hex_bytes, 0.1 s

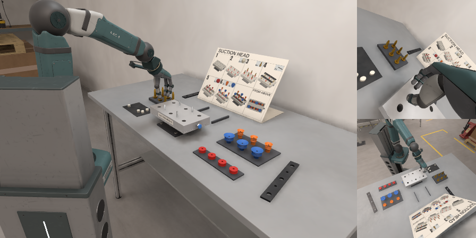R -70 389 1078, 1 100 0, 64 0 77, 25, tips 15 26 124, 24 67 125, 6 67 125. Base. Camera 511, 0 43 90, 100 1 0

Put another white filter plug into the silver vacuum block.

9067E785B7FC7FF76EBBD800800800800800800800800800800800800
